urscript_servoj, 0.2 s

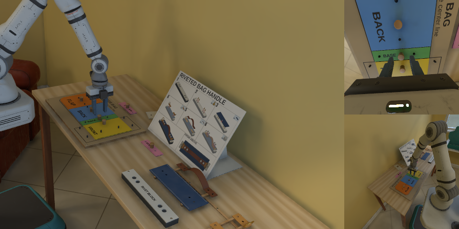R joints 38 29 126 0 25 -119, 393 -256 62, 0 0 -100, 99 -15 0, 40. Torso joints 501. Camera -551 -1620 955, 63 61 -47, 73 -68 9
servoj([0.6558, 0.5056, 2.1938, 0.0013, 0.4395, -2.0778])
rq_move(162)
set_torso([0.501])

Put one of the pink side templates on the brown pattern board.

servoj([0.6062, 0.4977, 2.1272, 0.0009, 0.5161, -2.0283])
rq_move(152)
